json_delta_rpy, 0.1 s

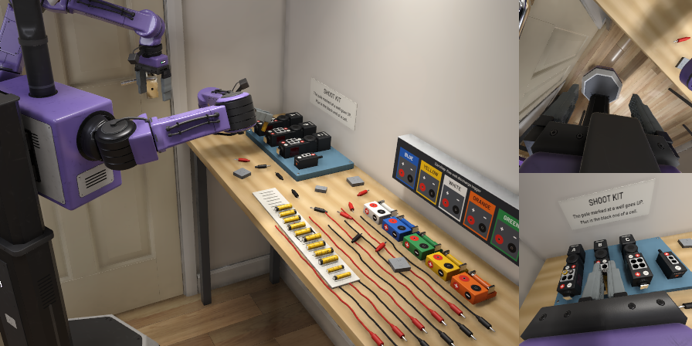R 679 -243 133, 80 -45 -39, -49 -87 0, 13. L 440 20 226, 0 1 -100, 0 -100 -1, 94. Base. Camera -684 -1182 823, 72 51 -48, 58 -81 1

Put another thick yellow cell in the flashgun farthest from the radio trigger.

{"right": {"position": {"x": 19.3, "y": 14.4, "z": -1.2}, "grip": 0.00}}
